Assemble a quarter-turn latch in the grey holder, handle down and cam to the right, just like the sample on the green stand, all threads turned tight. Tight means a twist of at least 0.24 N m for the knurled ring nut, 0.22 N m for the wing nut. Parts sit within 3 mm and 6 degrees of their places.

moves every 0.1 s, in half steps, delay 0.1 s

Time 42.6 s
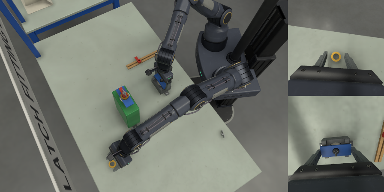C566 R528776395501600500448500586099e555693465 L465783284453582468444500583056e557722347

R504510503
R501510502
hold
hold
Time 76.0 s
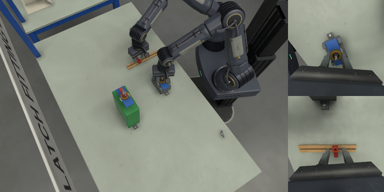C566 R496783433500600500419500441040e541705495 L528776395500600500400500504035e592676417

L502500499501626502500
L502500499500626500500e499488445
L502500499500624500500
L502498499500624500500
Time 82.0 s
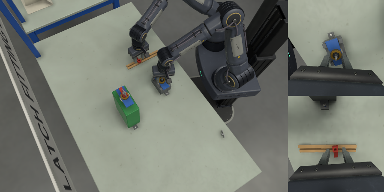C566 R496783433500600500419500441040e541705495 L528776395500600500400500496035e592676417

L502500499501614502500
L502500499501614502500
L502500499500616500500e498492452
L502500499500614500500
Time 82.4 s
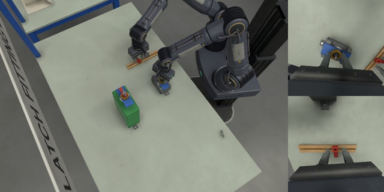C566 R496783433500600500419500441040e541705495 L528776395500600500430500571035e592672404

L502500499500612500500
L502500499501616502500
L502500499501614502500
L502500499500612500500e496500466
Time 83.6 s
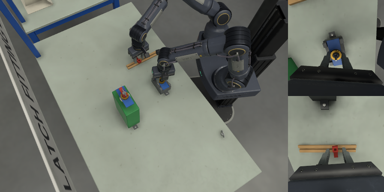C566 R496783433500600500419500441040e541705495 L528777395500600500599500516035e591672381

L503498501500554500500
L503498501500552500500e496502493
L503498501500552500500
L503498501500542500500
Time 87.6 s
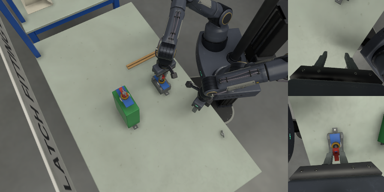C566 R528766395500600500416500446019e549697470 L575771353499600500557500582058e642673358

R501498502500502500500 L593516422499434498500
L592516420499434498500e556514521
L588516422499436498500e539508523
L584518426497440499500e521500523
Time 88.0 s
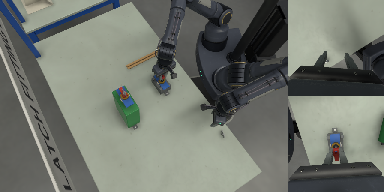C566 R528767395500600500415500447019e549697469 L594774336500600501512499599058e656676361

L569524441497452499500
L553530455497464499500
L529526474499480498500
L514520488499492498500
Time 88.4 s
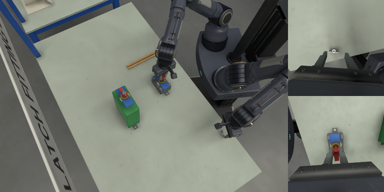C566 R528767395500600500415500447019e549697469 L607780325500600500480500598058e658676364

L505510497
L503502501498500501500
L501498502
hold
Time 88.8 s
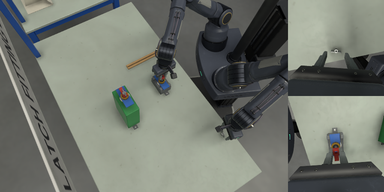C566 R528767395500600500415500447019e549697469 L608782324500600500479500598058e655675363

hold
hold
R500500504
L499498503
hold
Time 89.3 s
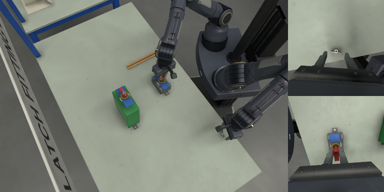C566 R528767395500600500415500447019e549697470 L608782324500600500479500598058e655675363

hold
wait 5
R504500503498500501500
R504504503
R504508503
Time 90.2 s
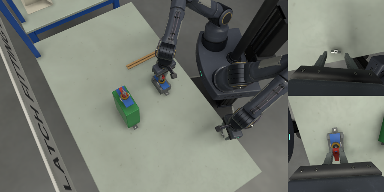C566 R528767395500600500415499447019e549697470 L607782324500600500479500598058e655675363

R502510504
R501510502
R501510502
R503510501
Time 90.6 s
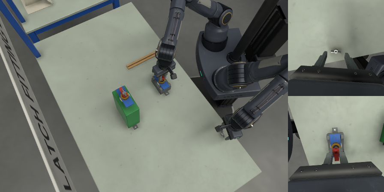C566 R528770395500600500415499447019e548698470 L607782324500600500479500598058e655675363

R502510504
R501510502
R501510502
R502512504
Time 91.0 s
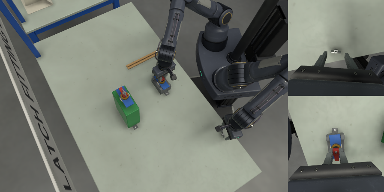C566 R528772395500600499415499447019e548698470 L607782324500600500479500598058e655675363

R502510504
R502506504
R501502502
hold
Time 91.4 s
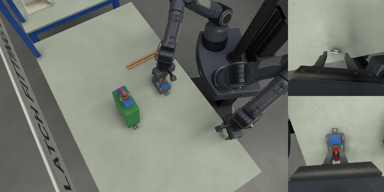C566 R528774395500600499415499447019e548699470 L607782324500600500479500598058e655675363

hold
R502498504500500500510 L501508502
L501518502
R501500502 L500524504502502499500
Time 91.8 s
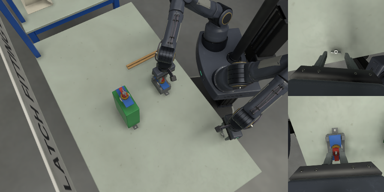C566 R528774395500600500415500447019e548699470 L607784324500600500479500598058e654674363

L500524504
L501520502500502500500
L503512501
L504504503
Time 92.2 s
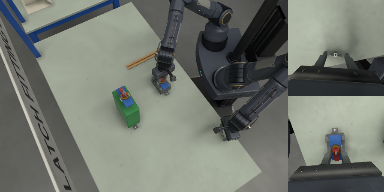C566 R528774395500600500415500447029e548699470 L607788324500600500480500598058e647673361

hold
hold
L501498502500500500469
hold
hold
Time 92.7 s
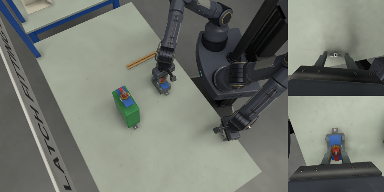C566 R528774395500600500415500447029e548699470 L607789324500600500480500598058e646673361

hold
hold
hold
hold
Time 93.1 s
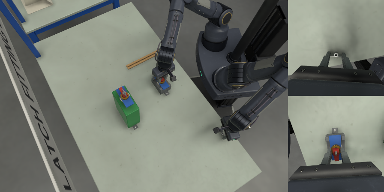C566 R528774395500600500415500447029e548699470 L607789324500600500480500598037e646673361

hold
R502484504 L502484504
R503470505 L498466505500498500500
R501450515500502500500 L483446520498484501500
R501442533500508500500 L461438538500468500500
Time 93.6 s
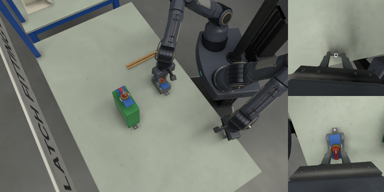C566 R528771395500600500415500447029e548698470 L607786324500600500479500598037e650673362

R498448568500516500500 L436444559500448500500
R496462598500524500500e517462588 L415456576500432500500
R496478616500530500500 L407470587500424500500
R497488623500530500500 L404476589501422502500
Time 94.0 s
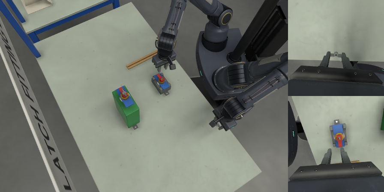C566 R528761407499600500410499456029e552691481 L595775335500600499448501585037e653673365

R497494623500530500500 L406478588504422503500
R496494621501530497500 L406478588502424504500
R497494618501530497500 L404478589501422502500
R498494611502528499500 L401476588501422502500
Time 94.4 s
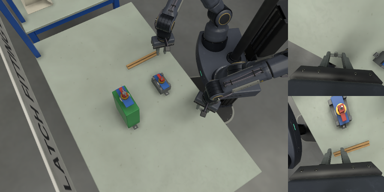C566 R527760435500600499402500479029e563682505 L573770355500600499408500539037e638670362

R499496592500522500500 L403478587501422502500
R500496572500516500500 L405478586501424502500
R498496550500512500500 L405478586501422502500
R499496530502508499500 L405478586501422502500
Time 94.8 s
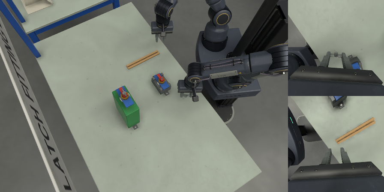C566 R526759451500600499400500493029e571679513 L556766370500600499400500492037e624670361

R503498514502504499500 L408480584501424502500
L411484581501428502500e412506542
L425494569501438502500
L442508554501452502500
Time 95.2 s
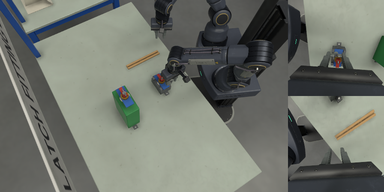C566 R526759456500600500400500497029e573678514 L536762387501600500419500442037e604670367

L466518531501470502500
L486520512501486502500
L497512504
hold
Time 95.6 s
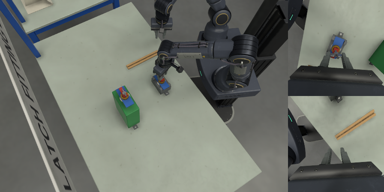C566 R526759456500600500400500497029e573679514 L528765395500600500435500424037e595672373

hold
R500500500 L502498499
hold
hold
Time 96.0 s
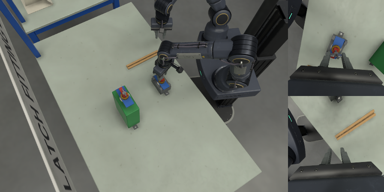C566 R526759456500600500400500497029e573679514 L528765395500600500435500424037e595672373

L504498498
R502498499
hold
hold
R502500499
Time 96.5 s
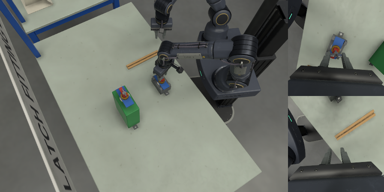C566 R526759455500600500400500497029e573679514 L528765395500600500435500424037e595672372

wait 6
L500502500
L500504500
L501508502
L503510501
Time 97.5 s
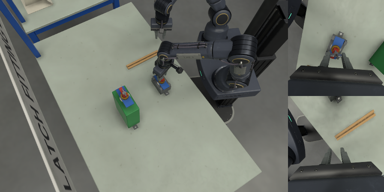C566 R526759455500600500400500497029e573679514 L527766395500600500435500424037e595672373

L503512501498500501500
L502510499
L502510499
L502506499
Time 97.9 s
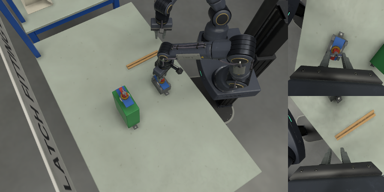C566 R526759455500600500400500497029e573679514 L528768395499600499435499424037e594672373

hold
hold
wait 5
L500498500500550500500
L500498500500600500500
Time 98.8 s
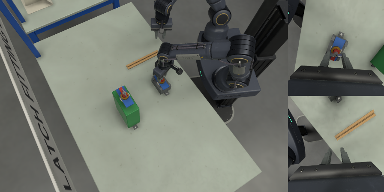C566 R526759455500600500400500497029e573679514 L528769395500600500435500424037e593673373

L500498500500622500500
L500500500501626502500
L500500500499628503500
L500500500499628503500
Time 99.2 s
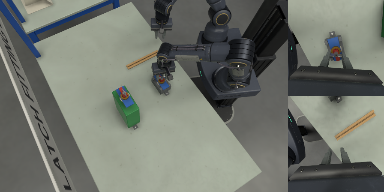C566 R526759455500600500400500497029e573679514 L528769395500600500400500491037e592674369

L499500498499626503500
L497500499499626503500
L497500499499624503500
L498500501501626502500e491514473
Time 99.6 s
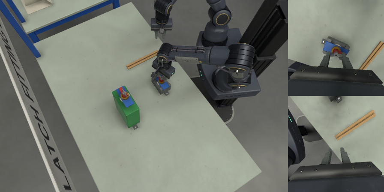C566 R526759455500600500400500497029e573679514 L528769395501600501431500573037e592675365

L498500501501626502500
L498500501499624503500
L498500501499626503500
L498500501499628503500
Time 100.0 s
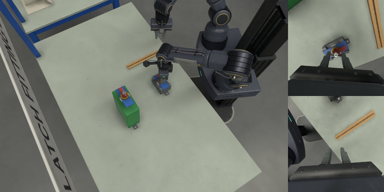C566 R526759455500600500400500497029e573679514 L528769395501600501513499599037e590678361

L500500500499626503500
L500500500499626503500
L500500500499628503500e489518474
L498500501499616503512
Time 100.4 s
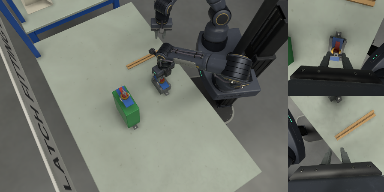C566 R526759455500600500400500497029e573679514 L528769395501600500587499550037e589680357

L500500500501576502500
hold
L501500502498506501500
L503500501498492501500
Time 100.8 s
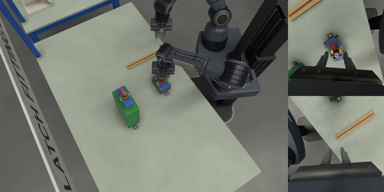C566 R526759455500600500400500497029e573679514 L528769395501600500600499497049e588683353

L503498501500450500500
L503498501500404500500
L501498502501380502500
L503498501500374500500
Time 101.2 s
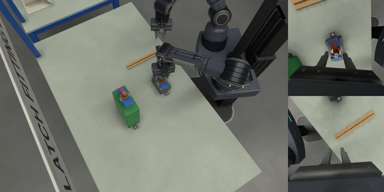C566 R526759455500600500400500497029e573679514 L528769395501600500596499529049e588681355

L503498501500374500500
L503498501500376500500
L503498501500374500500
L502498499500374500500e504492516
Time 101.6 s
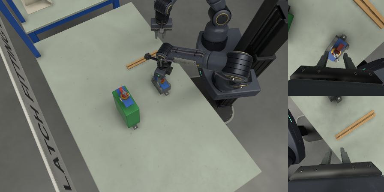C566 R526759455500600500400500497029e573679514 L528769395500600500537500593049e590678360

L502498499500374500500
L503498501500374500500
L503498501500374500500
L503498501500376500500
